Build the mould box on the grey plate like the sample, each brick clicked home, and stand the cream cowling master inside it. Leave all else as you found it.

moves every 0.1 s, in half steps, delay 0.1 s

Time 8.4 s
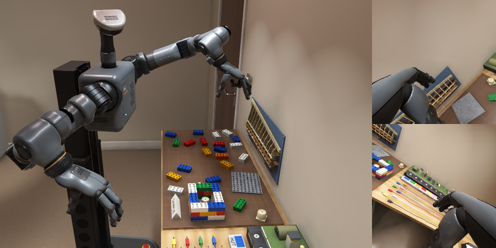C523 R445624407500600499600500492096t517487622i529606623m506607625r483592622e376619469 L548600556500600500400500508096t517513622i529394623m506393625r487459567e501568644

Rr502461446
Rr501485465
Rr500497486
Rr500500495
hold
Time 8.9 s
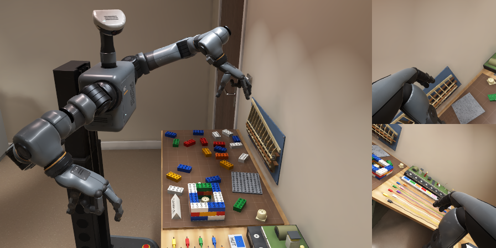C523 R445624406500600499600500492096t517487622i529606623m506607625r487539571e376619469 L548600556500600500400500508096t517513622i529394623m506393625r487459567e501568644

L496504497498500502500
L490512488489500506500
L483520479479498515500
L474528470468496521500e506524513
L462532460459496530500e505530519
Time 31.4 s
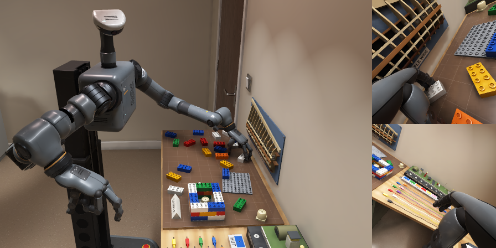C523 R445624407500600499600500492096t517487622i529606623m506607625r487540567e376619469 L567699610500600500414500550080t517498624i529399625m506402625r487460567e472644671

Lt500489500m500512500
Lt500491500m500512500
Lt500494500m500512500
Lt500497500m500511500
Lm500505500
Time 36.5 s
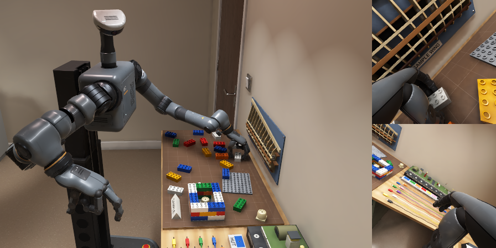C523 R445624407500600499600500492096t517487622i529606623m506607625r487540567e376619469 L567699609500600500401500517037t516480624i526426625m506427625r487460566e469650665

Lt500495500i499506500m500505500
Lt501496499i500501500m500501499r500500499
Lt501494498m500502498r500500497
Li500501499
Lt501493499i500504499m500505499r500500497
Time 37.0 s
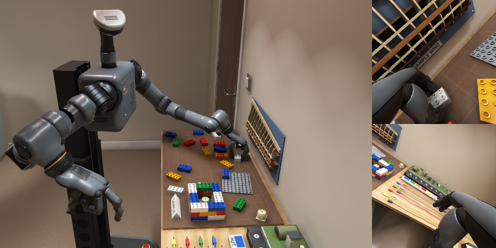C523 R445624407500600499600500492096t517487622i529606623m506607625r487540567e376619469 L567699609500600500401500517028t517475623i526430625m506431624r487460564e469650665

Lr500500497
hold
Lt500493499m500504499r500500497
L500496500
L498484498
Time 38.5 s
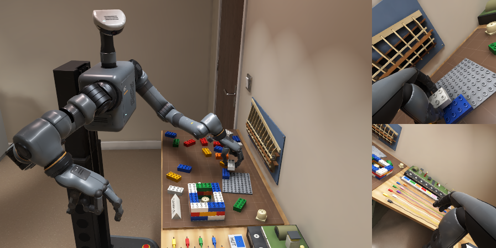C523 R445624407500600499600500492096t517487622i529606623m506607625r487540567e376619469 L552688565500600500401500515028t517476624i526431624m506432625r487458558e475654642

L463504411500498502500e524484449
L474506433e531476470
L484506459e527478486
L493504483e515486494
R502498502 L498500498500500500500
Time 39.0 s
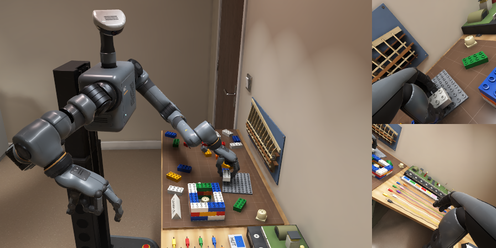C523 R445624406500600499600500492096t517487622i529606623m506607625r487540567e376619469 L546690549500600500401500514028t517476624i526431624m506432625r487458558e481649634

hold
R498500500
L500500500
hold
L500506498
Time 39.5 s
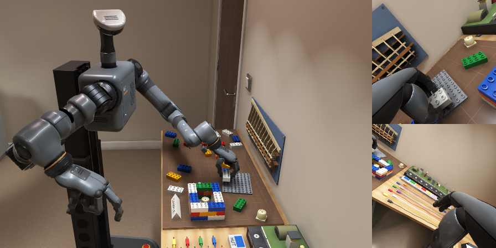C523 R445624406500600499600500492096t517487622i529606623m506607625r487540567e376619469 L546690550500600500401500514028t517476624i526431624m506432625r487458558e481649634

L501516496500498500500
L501522496
L500526498
L500522500
L502516502
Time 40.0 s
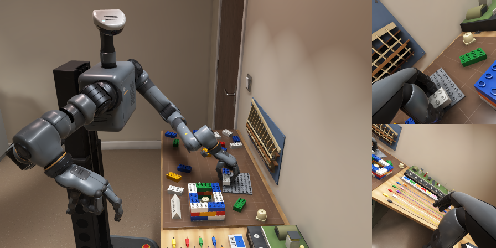C523 R445624406500600499600500492096t517487622i529606623m506607625r487540567e376619469 L546695549500600500401500513028t517476624i526431624m506432625r487458558e480650633

L504510503498500500500
L501508504
hold
L497504504
hold
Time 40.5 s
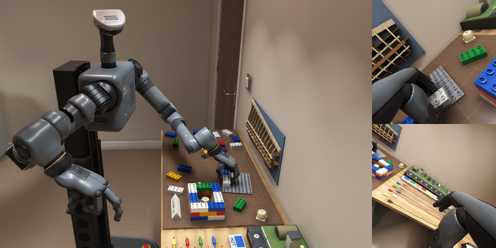C523 R445624406500600499600499492096t517487622i529606623m506607625r487540567e376619469 L546696549500600499401500513028t517476624i526431624m506432625r487458558e479650633

L495504503
Lt500496500i500502500m500502500
L500506500t501500500i500501500m500501500
L502504500t500501500i500499500m500499500
L502500500t500502500i500498500m500498500
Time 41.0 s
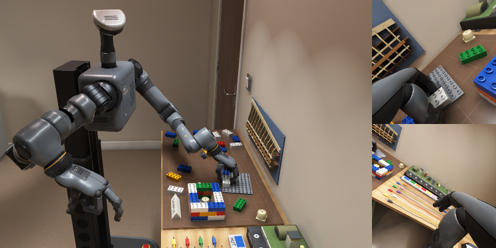C523 R445624407500600499600499492096t517487622i529606623m506607625r487540567e376619469 L546697549500600499401500513029t517476624i526431625m506432625r487458558e479651633

L500492500t500502500i500497500m500497500
L500478500t500503500i500497500m500497500
L500468502t500505500i500495500m500494500r500501503
L500468502r500501505
L508478499r500501506
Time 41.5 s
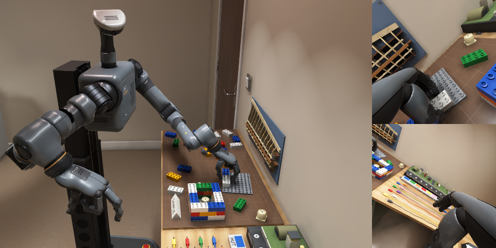C523 R445624406500600499600500492096t517487622i529606623m506607625r487540567e376619469 L546692550500600499401500513038t517481624i526425625m506426625r487459559e480650634

L525488498r500501505
L533496497r500500504
L535500497
L526508500
L514516500
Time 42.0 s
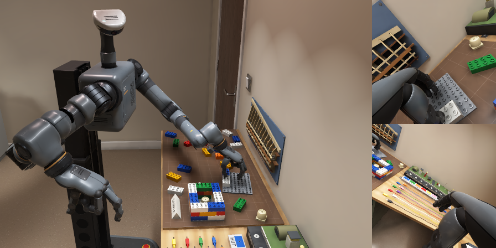C523 R445624406500600499600500492096t517487622i529606623m506607625r487540567e376619469 L553690549500600500401500513042t516483624i526424625m506424625r487459566e482647631

L504524501e502498500
L500528500
L497534504
L497544504
L499544504t502500500
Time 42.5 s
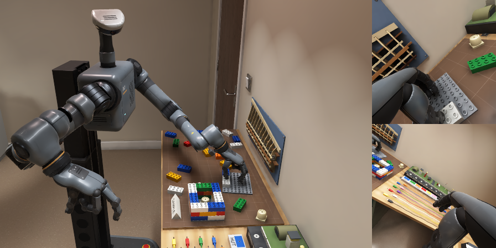C523 R444624407501600499600499492096t517487622i529606623m506607625r487540567e376619469 L553693549500600499401500513042t515482623i526424625m506424625r487459566e483646630

hold
hold
Lt504501501
hold
L499522506t504501502
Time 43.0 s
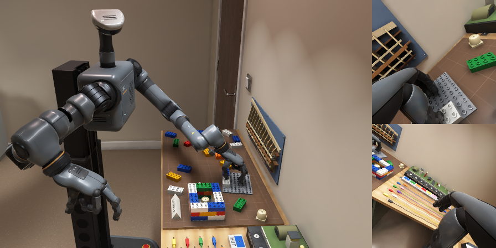C523 R444624407501600499600499492096t517487622i529606623m506607625r487540567e376619469 L553693549499600499401499513041t515482622i526424625m506424625r487459566e483646630

L494488509503496496500t505502502
L485468528
L475468559501496496500t501502501
L469480592498494498500t498500500e477518583
R497496506 L478490612498492498500t497499499e471514597
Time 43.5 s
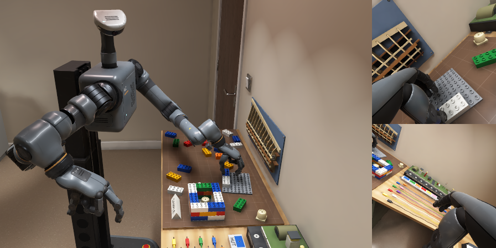C523 R445624406500600500600500492096t517487622i529606623m506607625r487540567e376619469 L549688560500600499400500510043t519483625i526424625m506424625r487459566e480650642

L493496620500494500500t498504499i500495500m500495500
L503500622502494502500t499510500i501489500m500489500
L507502621502494502500t500515500i501485500m500485500
L510500619500494500500t500512500e465486582
L513500620500494500500e465478578
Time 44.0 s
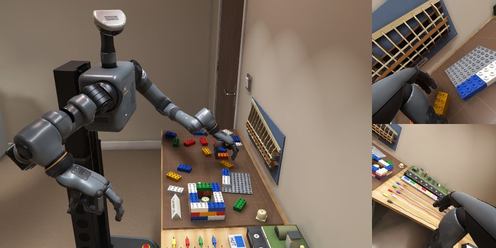C523 R446624407500600499600500492096t517487622i529606623m506607625r487540567e376619469 L548688590500600499400500504066t517494624i527411625m506411625r487459566e471651662

L518502618502494500500e467476570
R500500500 L522504617502494500500e468474564
L526504616500494500500
L530502616500492500500
L532502616500494500500
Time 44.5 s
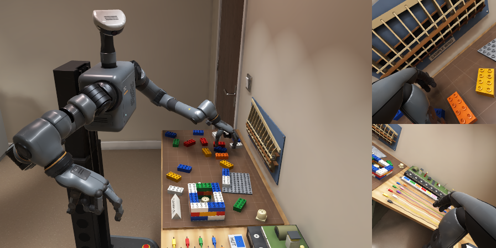C523 R445624406500600499600500492096t517487622i529606623m506607625r487540567e376619469 L554688625500600500400500498074t517499624i528408625m506408625r487459566e460643683

L534504615500494500500
L539506611500494500500e491468531
L544506606500494500500
L548506595500494498500
L541506573502494498500
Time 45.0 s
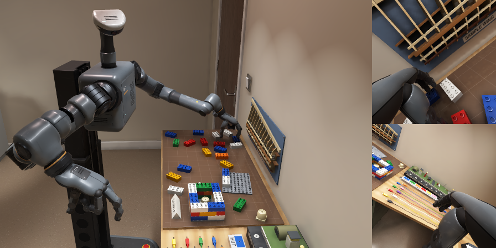C523 R445624407500600499600499492096t517487622i529606623m506607625r487540567e376619469 L563690653500600499400500493074t517499624i528408625m506408625r487459566e457636690

L531504549502496500500
L520502527
hold
hold
hold
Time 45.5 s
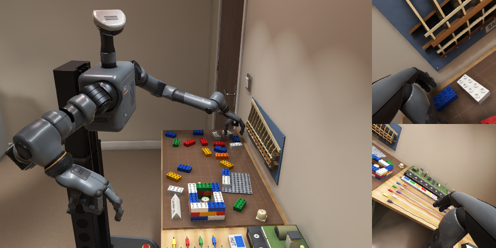C523 R445624407500600499600500492096t517487622i529606623m506607625r487540567e376619469 L569691662499600500400499491074t517499624i528408625m506408625r487459566e460634690

L500500500
L500504502500498498500
L498512502
L496522499500498500500
L498530500500498500500
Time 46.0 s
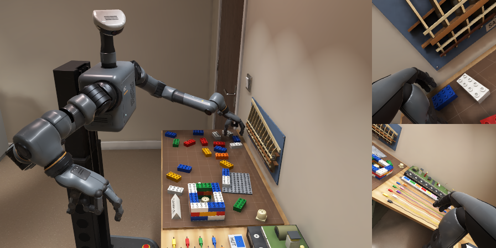C523 R445624407500600499600500492096t517487622i529606623m506607625r487540567e376619469 L568692662500600500401500490074t517499624i528408625m506408625r487459566e459635690

L500530500
L500526500
L500516500t500495500i500505500m500505500
L500510502t500490500i499511500m500511500
L500506500t500489500i499512500m500512500
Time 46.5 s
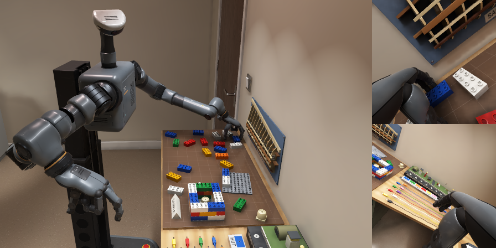C523 R445624407500600499600500492096t517487622i529606623m506607625r487540567e376619469 L568699662500600500401500489069t517496624i527411625m506411625r487459566e459638688

Lt500489500i499511500m500512500
L500500500t500490500i500505500m500506500
Lt500497500i500505500m500505500
Lt500498500i500504500
Lt500501500i500501500
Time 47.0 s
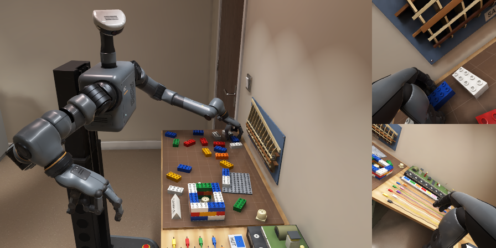C523 R445624407500600499600500492096t517487622i529606623m506607625r487540567e376619469 L568699662500600500401500489042t517483624i526425625m506425625r487459566e459638688

Lt500496499i500502499m500503499r500500499
Lt500498500i500501500m500501500r500501500
Lt500498500i500502500m500501500
Li500500501m500499500r500500501
Lt500495500i500504500m500506500
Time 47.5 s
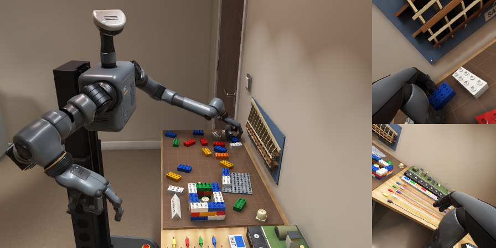C523 R445624407500600499600500492096t517487622i529606623m506607625r487540567e376619469 L568699662500600500401500489038t517481624i526426625m506427625r487460566e459638688

Lt500490500i499510500
Lt500489500i499506500
Lt500501500i500501500m500506500
Lt500497499i500504499m500501499
Lt501493498i499507498m500503498r500500498
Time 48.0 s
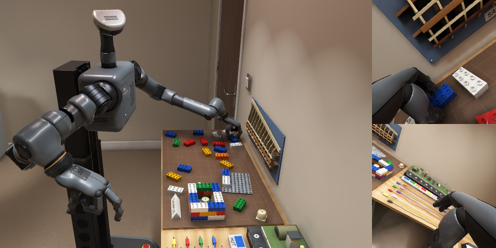C523 R445624407500600499600500492096t517487622i529606623m506607625r487540567e376619469 L568699662500600500401500489029t517478624i526430625m506433625r487460567e459638688

Lt501490498m500501499r500500497
hold
Lt501492498r500500497
Lm500503499r500500497
Lr500500497
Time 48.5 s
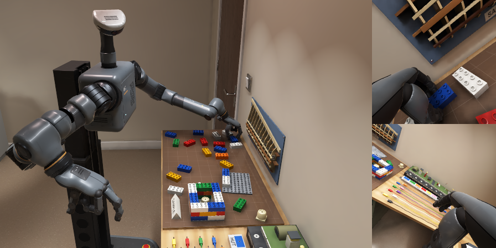C523 R445624407500600499600500492096t517487622i529606623m506607625r487540567e376619469 L568699662500600500401500489028t516476623i526431625m506433624r487460563e459638688

R503500509500494500500t500505502i499495501m500494500 L498492500500504500500
R507500521502484500500t500511502i499489501m500489500 L494478497500510500500r500500497
R515502543506470501500t500511502i499489501m500488500 L482462483500522500500
R524506567508454499500t500511500i499488500m500488500 L464454460500534500500
R531510586510444502500t500510500i499488500m500488500e507502497 L452456432500540500500r500499499e485462532
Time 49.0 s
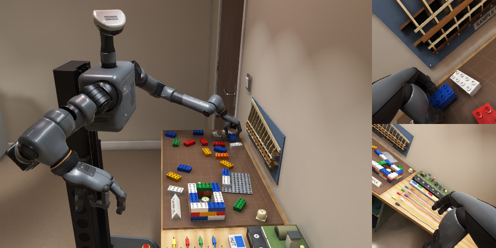C523 R449625416500600503599500514078t517499624i528593625m506594625r487540567e377620468 L564692658501600500400501505028t516477623i525431625m506433624r487460559e457633692

R535516597510438504500t500510500i499489500m500488500e497482495 L450464409500544500500e495470519
R539520601510436504500t500512500i499489500m500488500e499482494 L456474394500546502500
R540526604512434504500t500511500i500496500m500493500e508486489 L464482385500548502500
R540530604511434506500t500509500i500495500m500495500e509470483 L468490384500548502500
R540532604509434507500t500499500i500498500m500498500e513466480 L472494382500548500500
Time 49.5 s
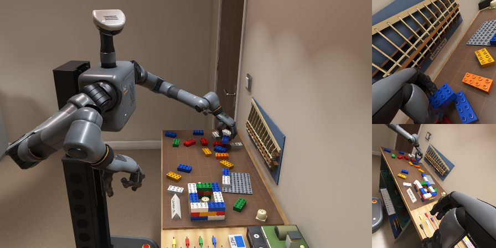C523 R457630441493599508577500563049t517514624i527580625m506579625r487540567e378617467 L554685633500600500410500543028t516477623i525431625m506433624r487459558e458629694

R538536603509438507500t500503499i500494499m500496499r500500497 L476496381500546500500
R538538603507440507500t500502500i500498500m500498500r500500499 L479498379500546500500
R539542601505448507500t500504500i500498500 L481500379500546500500
R539544599503462507500t500501500i500501500r500500501e536488479 L483504380500548500500
R537548599502478502500r500500501e525488486 L487504380500548500500
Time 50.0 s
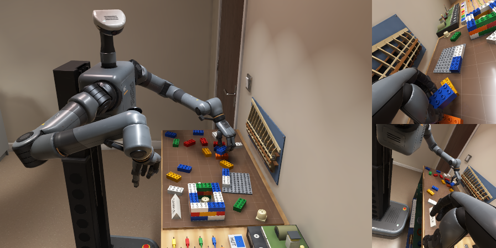C523 R467642471480598506531501595042t517518624i526576625m506576625r487540566e387611460 L549685596500600501441500581028t516477623i525431625m506433624r487459558e474633681

R533550598502492500500e518494491 L490504381498546500500
R533552598e520498491 L491506379498546500500
R535554597e526494488 L493508379500546500500
R536558593500502498500 L501508379500546500500
R534562592 L505508379500546500500t502492499r500499500
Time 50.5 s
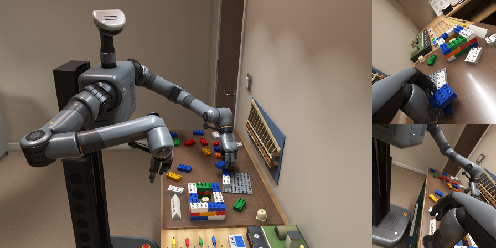C523 R475655495479598505527500596042t517518624i526576624m506576625r487540567e393609457 L547687566500600500477500597028t516477623i525431625m506433624r487459558e487633663

R532564590 L510510386500544500500
R533566588 L515508395500542498500
R531570586e564530494 L515506415500536498500
R531572584e560558503 L515504444500526498500
R530572582e555570511 L511504469498516498500
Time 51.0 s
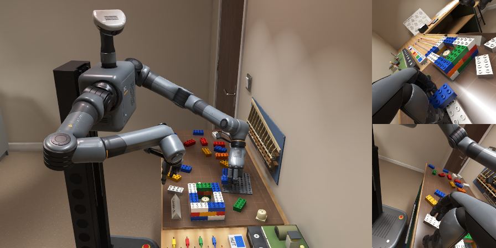C523 R483675521479598506527500596042t517517624i526576624m506576625r487540567e412613454 L551690538499600501517500598028t517477624i525431625m506433624r487458558e497625622

R525570573e548574520
R519560560 L503500505500500500500
R514542541
R507526521
L498500498
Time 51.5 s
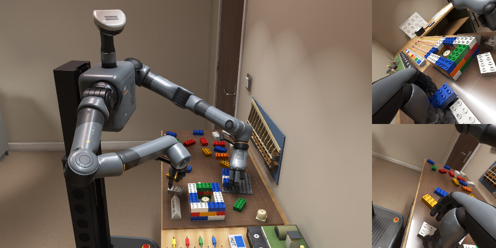C523 R488688535480598506528500596042t517518624i526576624m506576625r487540567e421628459 L552690537500600500520500598028t517477624i525431625m506433624r487458558e497624619

hold
hold
R502500502498500500500
hold
R500500500
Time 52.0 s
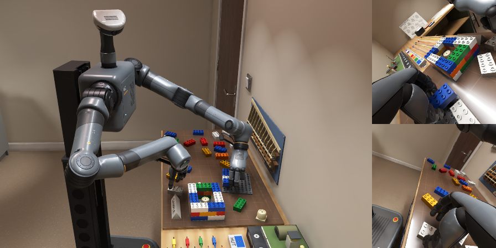C523 R488689535480598505528500596042t517517624i526576624m506576625r487540567e421628459 L552690537500600500520500598028t517477624i525431625m506433624r487458558e497624619

L500504498500502500500
L500514498500504502500
L500522498500506502500
L500524498
L500522500
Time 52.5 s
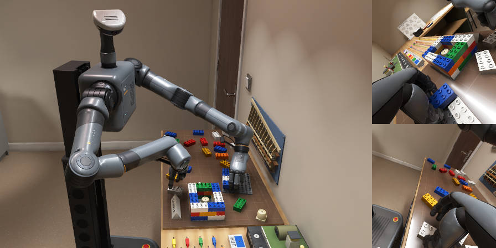C523 R488689535480598505528500596042t517517624i526576624m506576625r487540567e421628459 L552694536499600500523500597028t517477624i525431625m506433624r487458558e496624614

L502516502
L503510505
L503506505
hold
L498502502
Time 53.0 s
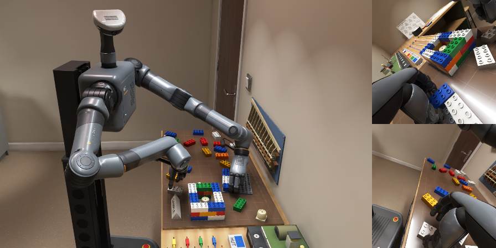C523 R488689535480598505528500596042t517517624i526576624m506576625r487540567e421628459 L552697537499600500523500597028t517477624i525431625m506433624r487458558e495624612

L496502501
L496502501
L498502502t501496500i500503500m500501500
L500504500t500499500i500501500m500500501
Lt500501500i500499500m500499500
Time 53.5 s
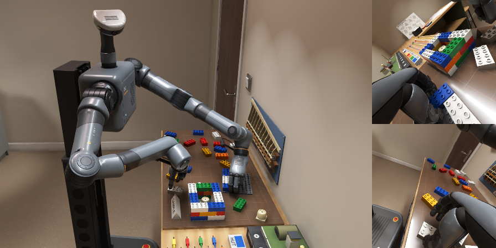C523 R488689535480598505528500596042t517517624i526576624m506576625r487540567e421628459 L552697537499600500523500597028t517477624i526431625m506433624r487458558e495625613

L500500500t500502500i500498500m500498500
L500490500t500502500i500498500m500497500
L500476500t500503500i500497500m500497500
L500468502t500505500i501495500m500493500r500501503
L500468502t500503500r500501505
